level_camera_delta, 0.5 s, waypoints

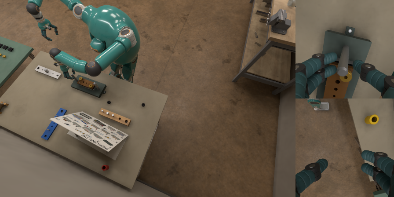R -796 915 965, -1 100 -1, -61 -1 -79, 53, tips 0 -36 145, 12 34 146, -12 34 146. L -620 1013 652, 1 100 -7, 21 7 97, 24, tips 0 21 145, 12 -20 146, -12 -20 146. Base. Camera 1983, -2 92 40, 100 2 0

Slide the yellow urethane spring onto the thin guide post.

R500500500500500500501t500500500i500501500m500501500 L500479500500500500502t500501500i500499500m500499500 B500500500
